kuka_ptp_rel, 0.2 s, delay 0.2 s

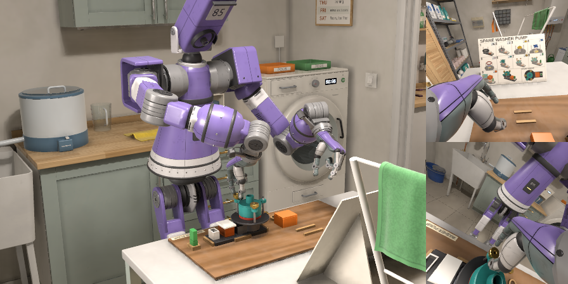R joints 95 20 -105 75 123 -93 -123, 388 -66 127, 0 1 -100, -99 10 0, 18, tips 15 24 125, 16 70 126, 6 44 74, -10 40 66. L joints 27 30 -7 116 35 -81 45, 484 193 163, 11 -46 -88, -97 -25 1, 23, tips 15 -20 125, 15 -73 126, 7 -43 74, -10 -40 66. Torso joints 535. Base. Camera 1665 -889 665, -84 49 -24, 51 86 -3

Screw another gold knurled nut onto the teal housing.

R: PTP_REL {A1 0.04, A2 0.04, A3 -0.01, A4 0.08, A5 0.01, A6 0.03, A7 0.03}
R: GRIP(17.7)
L: PTP_REL {A1 0.01, A2 0.00, A3 0.01, A4 0.06, A5 -0.01, A6 -0.03, A7 0.02}
L: GRIP(22.9)
